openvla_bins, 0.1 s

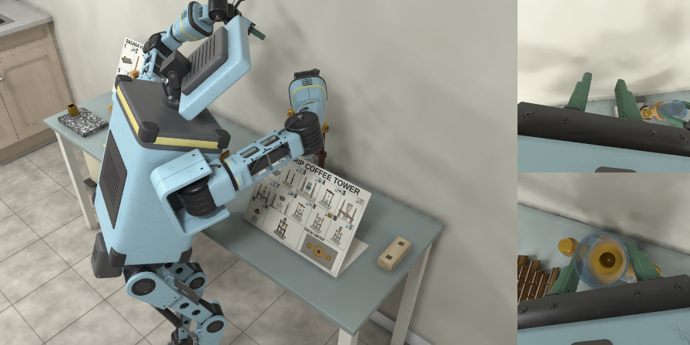R 181 -228 1741, 13 33 93, 98 12 -18, 66. L 0 -524 1795, 68 24 69, 51 51 -69, 36. Base. Camera 1207, -3 -79 -61

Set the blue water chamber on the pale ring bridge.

128 128 128 128 128 128 173 128 128 128 128 128 128 84 128 128 128
